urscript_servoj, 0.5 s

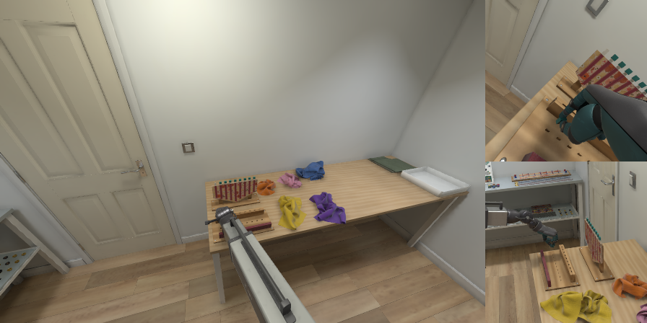R joints -12 77 79 -12 -37 18, 710 126 877, 8 0 -100, 100 1 8, 0, tips 13 45 120, 22 58 122, 6 36 81, -8 29 69, -17 31 59. Torso joints 690. Base. Camera 41 151 1694, 83 -20 -51, -23 -97 0
servoj([-0.2028, 1.3514, 0.079, -0.2170, -0.6518, 0.3184])
rq_move(255)
set_thumb([0.013, 0.045, 0.120])
set_index([0.022, 0.058, 0.122])
set_middle([0.006, 0.036, 0.081])
set_ring([-0.008, 0.029, 0.069])
set_little([-0.017, 0.031, 0.059])
set_torso([0.690])
set_base([0.000, 0.000, 0.0000])

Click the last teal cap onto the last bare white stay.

servoj([-0.1802, 1.5277, 0.126, -0.1535, -0.8186, 0.2366])
set_thumb([0.020, 0.058, 0.114])
set_index([0.018, 0.047, 0.118])
set_middle([0.006, 0.036, 0.075])
set_ring([-0.008, 0.029, 0.064])
set_little([-0.017, 0.031, 0.057])
set_base([0.000, 0.000, -0.0002])
